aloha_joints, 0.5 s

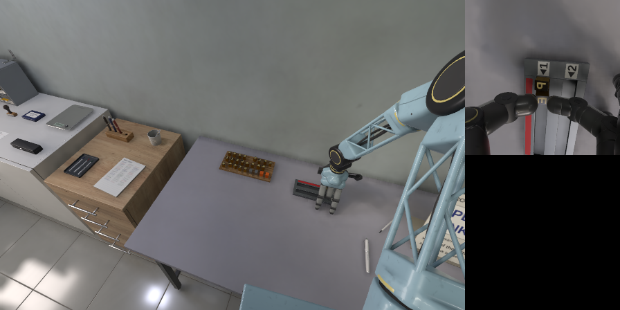R joints 15 45 16 112 -44 21 -140, 708 -45 787, 15 -7 -99, -99 6 -15, 10, tips 0 -18 158, 30 100 175, 0 16 160, -30 95 176. Torso joints 493. Camera 18 223 1645, 67 17 -72, 25 -97 0
[0.268, 0.790, 0.279, 1.948, -0.770, 0.362, -2.439, 0.07, 0.000, -0.018, 0.158, 0.030, 0.100, 0.175, 0.000, 0.016, 0.160, -0.030, 0.095, 0.176, 0.493]

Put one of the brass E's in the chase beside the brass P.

[0.352, 0.847, 0.380, 1.867, -0.699, 0.510, -2.553, 0.00, 0.000, -0.013, 0.155, 0.030, 0.100, 0.175, 0.000, 0.008, 0.156, -0.030, 0.095, 0.176, 0.493]
